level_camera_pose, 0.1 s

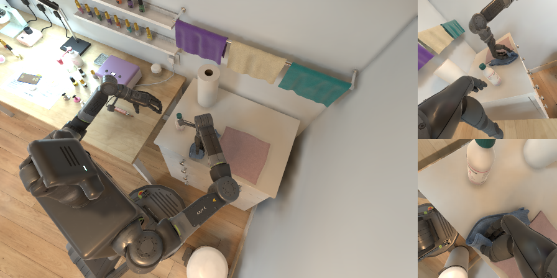R -5 1043 401, -12 75 -65, 14 67 73, 10, tips 15 34 125, 21 59 125, 4 59 125, -12 58 121, -28 59 109. L -255 966 577, 18 98 -1, -98 18 6, 96, tips 15 12 123, 21 -106 124, 4 -106 125, -13 -107 122, -28 -104 102. Base. Camera 1397, 4 91 41, 100 -5 0
R499761350488575435514567573010t500500500i500500500m500500500r500500500l500500500 L436741394518598499402518506096t500500500i500500500m500500500r500500500l500500500 B500500500

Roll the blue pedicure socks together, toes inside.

R499761352490585448516553583021t501496499i500506500m500504500r500506501l500506500
